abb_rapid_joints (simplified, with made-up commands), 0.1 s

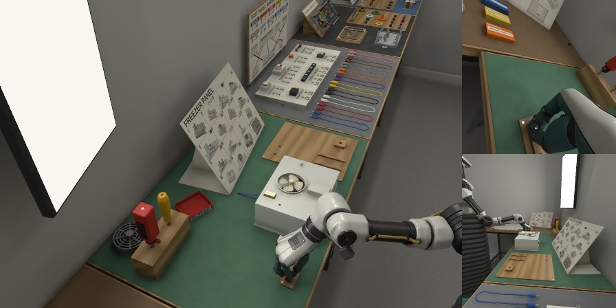R joints 24 -2 78 8 -66 -16, 576 -188 24, 0 0 -100, 96 27 0, 0, tips 15 38 125, 24 51 126, 7 56 126, -10 41 63, -21 40 57. Torso joints 448. Base. Camera 736 376 927, -2 -76 -64, -100 5 -3
MoveAbsJ [24.2,-1.9,78.2,7.8,-66.4,-16.2], v10, fine, tool0;
g_MoveTo 0.0;
Set_thumb [14.9,38.4,124.6];
Set_index [23.6,50.7,125.9];
Set_middle [6.6,55.5,125.7];
Set_ring [-10.2,40.8,63.0];
Set_little [-21.0,39.8,56.8];
Set_torso [448.1];
Set_base [0.0,0.0,0.0];

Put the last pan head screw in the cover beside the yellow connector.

MoveAbsJ [24.4,-2.0,79.1,7.7,-67.5,-16.1], v40, fine, tool0;
Set_thumb [15.0,42.5,123.6];
Set_index [23.2,49.3,125.5];
Set_middle [6.4,52.7,124.6];
Set_ring [-10.5,41.1,62.8];
Set_little [-20.9,39.8,57.1];
Set_base [-0.1,0.1,0.0];
